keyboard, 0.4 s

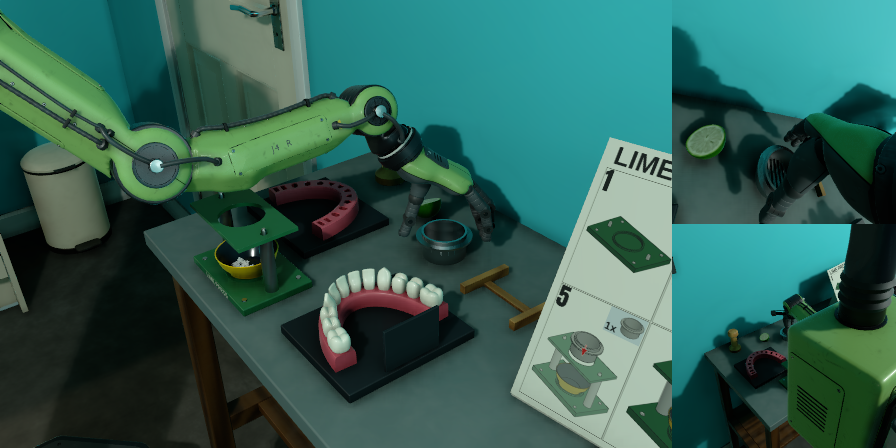R 121 546 892, 0 100 0, 100 0 -3, 96, tips 15 -10 124, 21 104 125, 4 104 125, -13 105 122. Base. Camera 589, -4 51 86, 100 7 0

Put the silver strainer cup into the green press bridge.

> f13 q1
